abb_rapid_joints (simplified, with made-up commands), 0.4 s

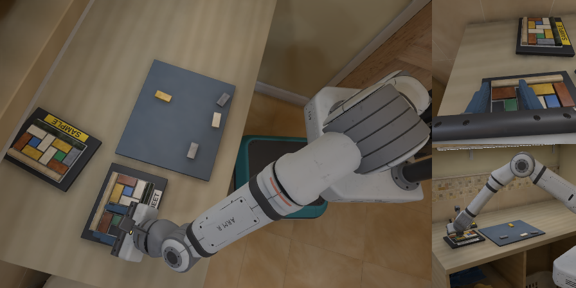R joints -34 50 89 -92 39 -53, 735 279 51, 78 -24 -58, -29 -96 0, 51. Torso joints 499. Camera 592 313 733, -16 -32 -94, -99 1 16
MoveAbsJ [-33.5,50.1,89.4,-91.9,38.9,-53.0], v10, fine, tool0;
g_MoveTo 51.0;
Set_torso [499.4];

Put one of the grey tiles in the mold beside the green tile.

MoveAbsJ [-35.4,46.8,90.2,-76.3,51.4,-54.2], v200, fine, tool0;
g_MoveTo 33.0;
